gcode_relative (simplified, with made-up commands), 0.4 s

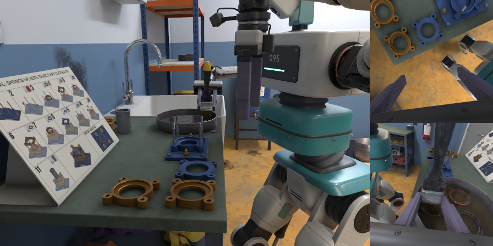R 218 -356 72, 38 81 -45, 91 -41 2, 50. L 319 164 187, 1 0 -100, -65 -76 0, 128. Base. Camera 648 726 331, -28 -92 -27, -95 30 -2

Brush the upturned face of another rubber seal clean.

T1 G91 G1 X35.2 Y-15.0 Z0.0 A1.4 B3.5 C0.2 S39.8
